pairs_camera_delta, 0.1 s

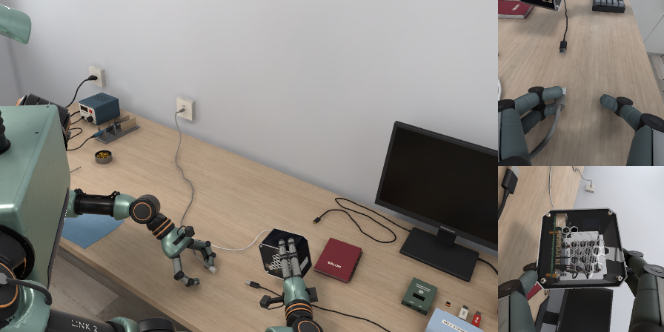R 104 237 1113, -3 -51 86, -22 -84 -50, 98, tips 0 -58 146, 12 57 147, -12 57 147. L -120 289 1206, 65 75 8, -46 48 -75, 50, tips 0 35 135, 12 -32 133, -12 -32 133. Camera 915, 5 -84 -54

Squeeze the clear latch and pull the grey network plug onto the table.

R: position x=+0 y=-1 z=+0 rotation rx=+0.1 ry=+0.0 rz=+0.0 grip=-15 thumb thumb_x=+0 thumb_y=+36 thumb_z=-2 index index_x=+0 index_y=-31 index_z=-1 middle middle_x=+0 middle_y=-30 middle_z=-1 | L: position x=+0 y=+0 z=+0 grip=+3 thumb thumb_x=+0 thumb_y=+1 thumb_z=-2 index index_x=+0 index_y=-3 index_z=+0 middle middle_x=+0 middle_y=-2 middle_z=+0
